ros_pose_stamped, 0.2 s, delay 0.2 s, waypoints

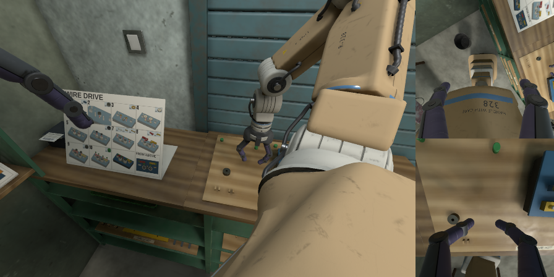R 181 -510 85, -1 0 -100, -93 -36 1, 39, tips 0 -28 146, 0 27 146. L 280 -46 437, 0 0 -100, 0 -100 0, 126, tips 0 75 146, 0 -74 147. Base. Head -54 40. Camera 67 -73 544, 44 -62 -65, -81 -58 0
right_pose: {position: {x: 0.1814, y: -0.5104, z: 0.0850}, orientation: {x: 0.823, y: -0.568, z: -0.002, w: 0.002}}
right_gripper: {position: 0.0388}
right_thumb: {thumb_x: 0.0000, thumb_y: -0.0279, thumb_z: 0.1459}
right_index: {index_x: 0.0000, index_y: 0.0274, index_z: 0.1464}
left_pose: {position: {x: 0.2799, y: -0.0460, z: 0.4373}, orientation: {x: -1.000, y: 0.000, z: 0.000, w: 0.001}}
left_gripper: {position: 0.1261}
left_thumb: {thumb_x: 0.0000, thumb_y: 0.0746, thumb_z: 0.1460}
left_index: {index_x: 0.0000, index_y: -0.0740, index_z: 0.1466}
base: {forward: 0.0000, left: 0.0000, turn_left: 0.000}
head: {pan: -0.948, tilt: 0.700}

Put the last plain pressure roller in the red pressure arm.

right_pose: {position: {x: 0.2443, y: -0.4629, z: 0.0706}, orientation: {x: 0.818, y: -0.575, z: 0.001, w: 0.000}}
right_gripper: {position: 0.0387}
right_thumb: {thumb_x: 0.0000, thumb_y: -0.0272, thumb_z: 0.1458}
right_index: {index_x: 0.0000, index_y: 0.0267, index_z: 0.1463}
left_pose: {position: {x: 0.2796, y: -0.0466, z: 0.4373}, orientation: {x: -1.000, y: 0.000, z: 0.001, w: 0.001}}
base: {forward: 0.0004, left: 0.0002, turn_left: 0.000}
head: {pan: -0.947, tilt: 0.700}
